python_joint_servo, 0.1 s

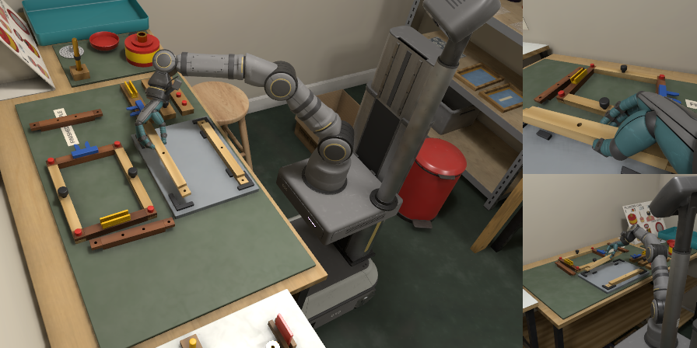R joints 41 41 12 54 38 78 -20, 563 -153 86, -12 67 -73, 99 -1 -17, 19, tips 13 22 104, 19 54 106, 5 54 106. Torso joints 328. Base. Camera 906 766 985, -43 -56 -71, -86 50 13
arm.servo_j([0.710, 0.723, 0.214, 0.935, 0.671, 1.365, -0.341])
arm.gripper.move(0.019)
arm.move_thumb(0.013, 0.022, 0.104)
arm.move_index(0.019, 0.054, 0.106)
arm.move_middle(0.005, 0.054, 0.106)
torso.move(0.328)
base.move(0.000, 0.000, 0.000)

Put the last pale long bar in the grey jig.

arm.servo_j([0.736, 0.765, 0.228, 0.942, 0.713, 1.363, -0.345])
arm.gripper.move(0.005)
arm.move_thumb(0.014, 0.036, 0.101)
arm.move_index(0.019, 0.046, 0.103)
arm.move_middle(0.005, 0.049, 0.104)
